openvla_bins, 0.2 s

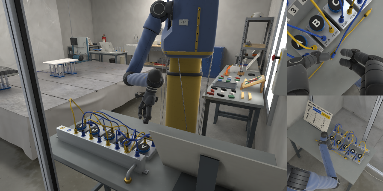R -2 143 1060, -24 94 25, -21 -30 93, 25, tips 0 -24 159, 15 23 160, -15 23 160. Base. Camera 605, 0 -94 -34

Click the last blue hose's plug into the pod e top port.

132 144 130 131 154 140 42 128 128 128 128 128 128 128 128 128 128 128 128
